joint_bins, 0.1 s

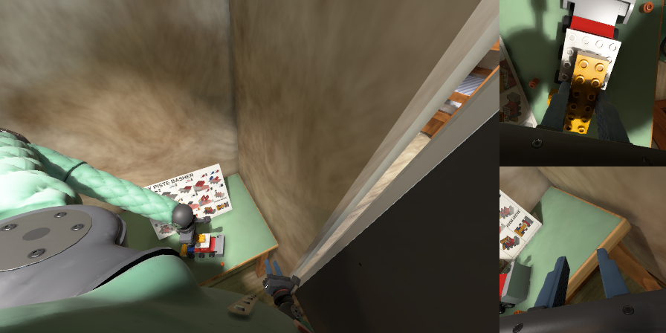R joints -15 32 -56 119 -47 -29 87, 368 43 74, 74 55 -39, 37 -81 -45, 35. L joints 64 83 -123 137 38 -57 10, 299 399 135, -1 -1 -100, -88 -47 1, 30. Torso joints 903. Base. Head 25 45. Camera 130 39 915, 64 30 -71, 42 -91 0

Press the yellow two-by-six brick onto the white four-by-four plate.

128 128 128 128 128 128 128 80 128 128 128 128 128 128 128 0 128 128 128 128 128 128
